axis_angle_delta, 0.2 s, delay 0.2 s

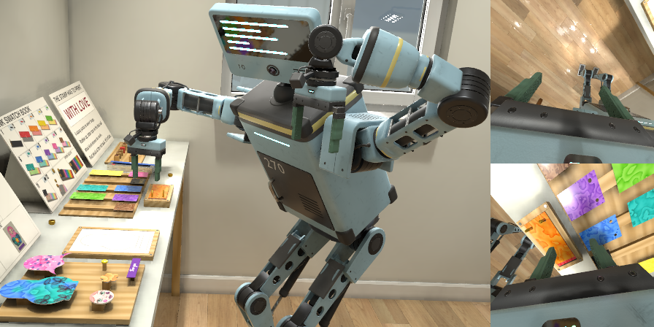R 429 -309 872, 0 1 -100, 67 -74 -1, 64. L 327 338 1135, 0 0 -100, 0 -100 0, 110. Base. Camera 1059 1113 1378, -56 -78 -28, -82 56 7

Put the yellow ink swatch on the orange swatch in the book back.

right position: 2.8 -11.5 0.1; rotation: -0.01 0.00 -1.00 32.4; gripper: 6.8
left position: 0.0 0.0 0.0
base: 0.0 0.0 0.0
